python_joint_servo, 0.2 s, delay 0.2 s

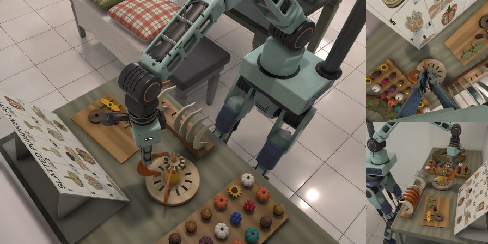R joints 9 40 13 76 -8 65 30, 615 -6 187, -1 1 -100, -42 -91 0, 4. Torso joints 407. Base. Camera 888 368 939, -45 -42 -79, -73 68 6
arm.servo_j([0.150, 0.703, 0.219, 1.322, -0.147, 1.140, 0.517])
arm.gripper.move(0.004)
torso.move(0.407)
base.move(0.000, 0.000, 0.000)

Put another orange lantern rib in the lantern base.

arm.servo_j([0.147, 0.735, 0.210, 1.364, -0.152, 1.060, 0.520])
arm.gripper.move(0.000)
